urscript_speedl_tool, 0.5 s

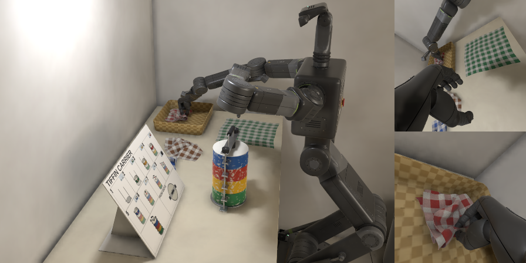R -72 936 2105, -2 100 1, -70 -2 72, 0, tips 9 38 122, 17 51 124, 6 45 63, -10 43 56, -22 41 51. L 166 703 1626, 0 100 0, 10 0 -100, 59, tips 15 -10 124, 21 -84 125, 4 -84 125, -12 -85 121, -27 -87 109. Base. Camera 954, 0 44 90, 100 0 0

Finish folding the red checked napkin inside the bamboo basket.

speedl(in_tool([0.000, 0.001, -0.032, 0.00, 0.00, 0.00]), a=5) # right
rq_move(255) # right
set_thumb([0.000, 0.000, 0.000]) # right
set_index([0.001, -0.002, -0.001]) # right
set_middle([0.000, 0.000, 0.000]) # right
set_ring([0.000, 0.000, 0.000]) # right
set_little([0.000, 0.000, 0.000]) # right
speedl(in_tool([0.000, 0.000, 0.000, 0.00, 0.00, 0.00]), a=5) # left
rq_move(97) # left
set_thumb([0.000, 0.000, 0.000]) # left
set_index([0.000, 0.000, 0.000]) # left
set_middle([0.000, 0.000, 0.000]) # left
set_ring([0.000, 0.000, 0.000]) # left
set_little([0.000, 0.000, 0.000]) # left
set_base([0.000, 0.000, 0.000])
